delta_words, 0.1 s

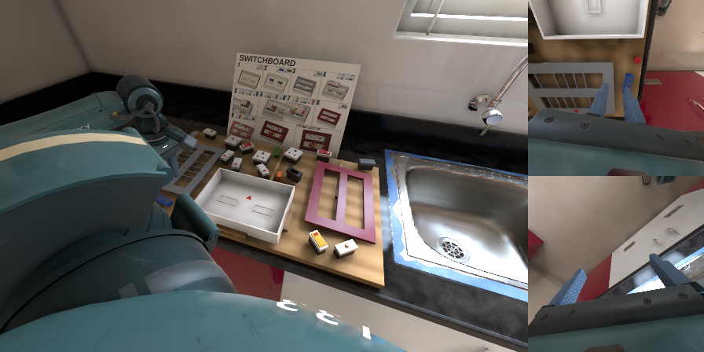R 635 168 -241, 0 100 0, -68 0 74, 110. L -238 368 388, -8 100 5, -55 0 -83, 26. Base. Head 47 43. Camera 469, 0 69 73, 100 0 0

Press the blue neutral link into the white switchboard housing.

R right 0 L left 29 down 16 near 16 tipnear 2 ccw 9 tipright 3 B500500500 E499500
